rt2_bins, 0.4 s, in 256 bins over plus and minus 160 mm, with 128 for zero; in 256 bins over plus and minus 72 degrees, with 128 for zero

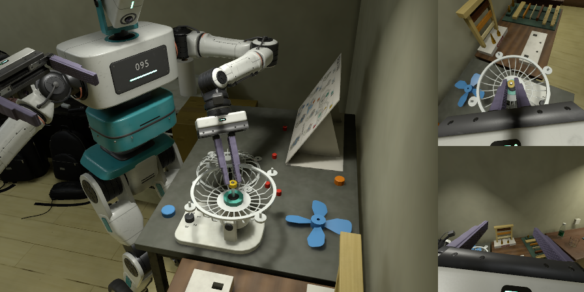R 413 -351 501, 96 22 -15, 20 -97 -14, 128. L 535 -48 187, 51 -33 -79, -54 -84 0, 19. Base. Camera 1047 -591 773, -60 59 -54, 73 68 -6

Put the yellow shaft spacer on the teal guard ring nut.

0 128 128 128 128 128 128 0 130 127 128 128 128 128 255 128 128 128
